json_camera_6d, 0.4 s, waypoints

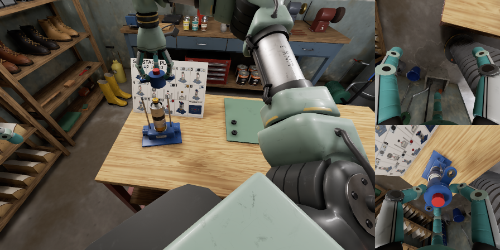R -111 -187 550, 0 67 75, 12 74 -66, 53, tips 0 -33 146, 30 18 146, -31 17 147. L -412 61 272, 0 67 74, 82 -42 38, 142, tips 0 82 147, 71 -41 147, -71 -41 147. Base. Head -35 48. Camera 640, 0 -67 -74
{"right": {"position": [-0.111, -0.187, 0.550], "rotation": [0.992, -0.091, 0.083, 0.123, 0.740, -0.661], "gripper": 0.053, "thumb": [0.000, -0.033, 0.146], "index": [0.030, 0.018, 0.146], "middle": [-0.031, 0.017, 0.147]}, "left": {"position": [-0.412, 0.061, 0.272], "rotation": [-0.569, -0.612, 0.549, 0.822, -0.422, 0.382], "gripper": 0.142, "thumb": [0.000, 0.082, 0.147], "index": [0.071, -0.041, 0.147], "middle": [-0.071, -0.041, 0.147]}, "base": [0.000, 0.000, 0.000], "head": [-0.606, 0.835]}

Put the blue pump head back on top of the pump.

{"right": {"position": [-0.135, -0.152, 0.583], "rotation": [0.992, -0.088, 0.087, 0.124, 0.741, -0.660], "gripper": 0.039, "thumb": [0.000, -0.020, 0.142], "index": [0.012, 0.011, 0.140], "middle": [-0.013, 0.008, 0.140]}, "left": {"position": [-0.412, 0.061, 0.272], "rotation": [-0.569, -0.613, 0.548, 0.822, -0.422, 0.382], "gripper": 0.142, "thumb": [0.000, 0.082, 0.147], "index": [0.071, -0.041, 0.147], "middle": [-0.071, -0.041, 0.147]}, "base": [0.000, 0.000, 0.000], "head": [-0.605, 0.835]}
